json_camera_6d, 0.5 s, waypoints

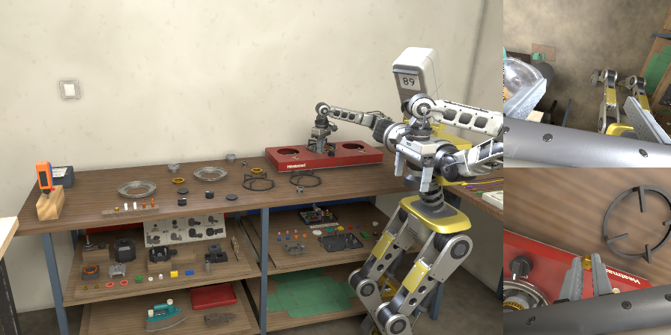R 343 -87 2098, 0 93 36, -65 27 -71, 13. L 449 33 1179, -1 94 35, -25 -34 90, 110. Base. Camera 789, 1 -94 -35
{"right": {"position": [0.343, -0.087, 2.098], "rotation": [0.763, 0.231, -0.604, -0.646, 0.269, -0.714], "gripper": 0.013}, "left": {"position": [0.449, 0.033, 1.179], "rotation": [-0.967, 0.085, -0.240, -0.254, -0.343, 0.904], "gripper": 0.110}, "base": [0.000, 0.000, 0.000]}

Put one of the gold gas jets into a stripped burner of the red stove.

{"right": {"position": [0.469, -0.149, 2.236], "rotation": [0.323, 0.336, -0.885, -0.947, 0.111, -0.303], "gripper": 0.000}, "left": {"position": [0.449, 0.034, 1.179], "rotation": [-0.967, 0.085, -0.240, -0.254, -0.343, 0.904], "gripper": 0.110}, "base": [0.000, 0.000, 0.000]}
